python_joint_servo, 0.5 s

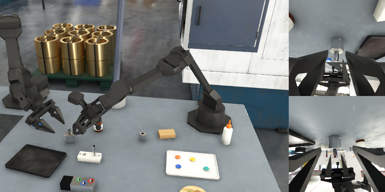R joints 31 9 136 101 40 -136, 325 -158 57, 14 82 -55, -98 17 2, 66. L joints 52 38 73 40 49 -69, 348 -63 70, -12 -63 -77, 99 -17 -2, 36. Camera 1200 336 724, -87 -14 -48, -17 98 3
right.servo_j([0.547, 0.154, 2.375, 1.769, 0.700, -2.379])
right.gripper.move(0.066)
left.servo_j([0.912, 0.655, 1.267, 0.698, 0.847, -1.197])
left.gripper.move(0.036)

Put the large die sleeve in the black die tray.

right.servo_j([0.551, 0.162, 2.367, 1.771, 0.697, -2.379])
left.servo_j([0.912, 0.644, 1.276, 0.696, 0.851, -1.197])
